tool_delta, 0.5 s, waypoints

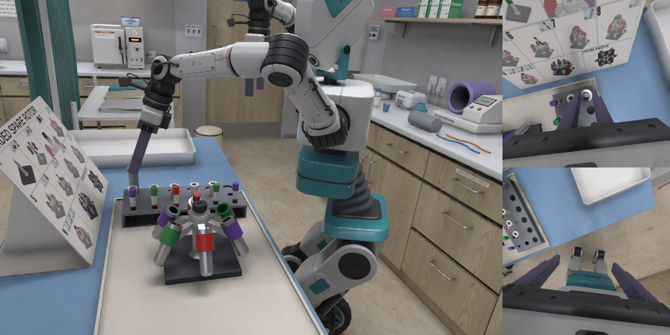R 23 206 1198, 0 100 0, 26 0 97, 128. L -277 364 885, -33 94 -6, -16 0 99, 29. Base. Camera 486, 2 37 93, 100 -6 0

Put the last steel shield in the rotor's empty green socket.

R500500500 L507464407497493496471 B500500500
